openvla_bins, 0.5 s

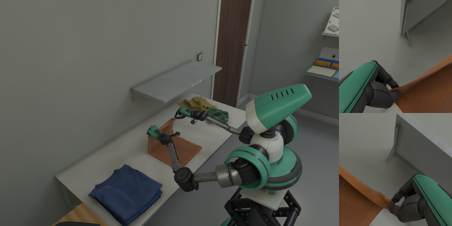R 52 30 1838, -59 43 69, -63 -77 -6, 0, tips 16 40 124, 17 53 126, 6 45 63, -10 43 56, -22 42 51. L -125 143 1657, -43 32 84, 47 88 -10, 0, tips 13 -42 124, 17 -52 126, 6 -45 63, -10 -43 56, -22 -42 51. Base. Camera 1170, -2 -85 -53

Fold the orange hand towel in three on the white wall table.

127 133 130 128 128 127 0 128 128 128 128 128 128 128 128 128 128 128 128 128 128 128 126 133 130 128 128 128 1 128 128 128 128 128 128 128 128 128 128 128 128 128 128 128 128 128 128
